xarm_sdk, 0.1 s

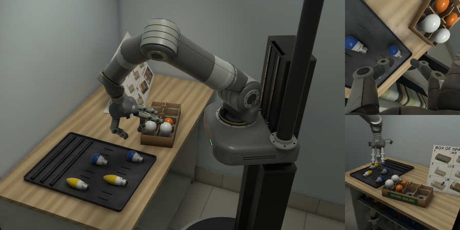R 431 -183 152, -25 -10 -96, -93 -26 27, 40, tips 0 -33 175, 30 125 157, 0 31 178, -30 124 158. Base. Camera 455 1196 1160, -11 -82 -56, -99 12 3
arm.set_servo_cartesian([430.7, -182.6, 152.0, 164.3, -1.8, -73.9])
arm.set_gripper_position(226)
arm.move_thumb(0.0, -33.1, 175.5)
arm.move_index(30.3, 124.5, 157.1)
arm.move_middle(0.0, 30.6, 177.6)
arm.move_ring(-30.3, 123.7, 158.0)
base.move(0.0, 0.0, 0.0)

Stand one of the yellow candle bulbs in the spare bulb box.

arm.set_servo_cartesian([461.8, -152.3, 138.8, 164.0, 9.2, -66.0])
arm.move_thumb(0.0, -32.2, 175.2)
arm.move_index(30.3, 124.9, 157.3)
arm.move_middle(0.0, 30.9, 177.7)
arm.move_ring(-30.3, 124.6, 157.3)
base.move(0.0, -0.1, 0.0)
